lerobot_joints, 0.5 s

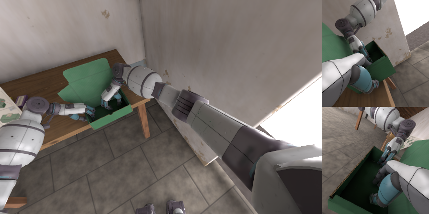R joints 62 -2 -61 50 80 -73 -77, 671 220 24, -1 2 -100, -39 92 2, 34, tips 22 31 153, 30 85 155, 5 85 155. L joints 20 41 -7 88 82 -73 -67, 592 371 26, 5 -13 -99, -40 90 -14, 3, tips 22 -53 151, 30 -77 154, 7 -77 151. Torso joints 554. Base. Camera 117 -10 743, 57 -8 -82, -14 -99 0
{"right_j1.pos": 62.4, "right_j2.pos": -1.8, "right_j3.pos": -60.6, "right_j4.pos": 49.7, "right_j5.pos": 80.1, "right_j6.pos": -73.5, "right_j7.pos": -76.8, "right_grip.pos": 29, "right_thumb_x.pos": 21.7, "right_thumb_y.pos": 30.7, "right_thumb_z.pos": 153.4, "right_index_x.pos": 29.6, "right_index_y.pos": 85.1, "right_index_z.pos": 154.8, "right_middle_x.pos": 5.5, "right_middle_y.pos": 85.4, "right_middle_z.pos": 154.5, "left_j1.pos": 19.7, "left_j2.pos": 40.6, "left_j3.pos": -7.2, "left_j4.pos": 87.9, "left_j5.pos": 81.8, "left_j6.pos": -73.3, "left_j7.pos": -66.8, "left_grip.pos": 3, "left_thumb_x.pos": 21.9, "left_thumb_y.pos": -53.3, "left_thumb_z.pos": 151.4, "left_index_x.pos": 29.9, "left_index_y.pos": -76.5, "left_index_z.pos": 153.8, "left_middle_x.pos": 6.8, "left_middle_y.pos": -77.0, "left_middle_z.pos": 150.7, "t1.pos": 554.2, "forward.pos": 0.0, "left.pos": 0.0, "turn_left.pos": 0.0}

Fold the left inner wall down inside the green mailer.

{"right_j1.pos": 62.1, "right_j2.pos": -1.9, "right_j3.pos": -60.3, "right_j4.pos": 48.3, "right_j5.pos": 80.6, "right_j6.pos": -73.3, "right_j7.pos": -78.4, "right_grip.pos": 39, "right_thumb_x.pos": 20.4, "right_thumb_y.pos": 17.5, "right_thumb_z.pos": 155.0, "right_index_x.pos": 29.3, "right_index_y.pos": 85.6, "right_index_z.pos": 154.8, "right_middle_x.pos": 5.5, "right_middle_y.pos": 85.6, "right_middle_z.pos": 154.6, "left_j1.pos": 23.2, "left_j2.pos": 42.0, "left_j3.pos": -12.8, "left_j4.pos": 89.9, "left_j5.pos": 73.4, "left_j6.pos": -75.5, "left_j7.pos": -59.4, "left_grip.pos": 0, "left_thumb_x.pos": 24.9, "left_thumb_y.pos": -80.0, "left_thumb_z.pos": 139.0, "left_index_x.pos": 29.3, "left_index_y.pos": -58.3, "left_index_z.pos": 146.8, "left_middle_x.pos": 7.0, "left_middle_y.pos": -62.8, "left_middle_z.pos": 143.5, "t1.pos": 553.7, "forward.pos": 0.0, "left.pos": 0.0, "turn_left.pos": 0.0}
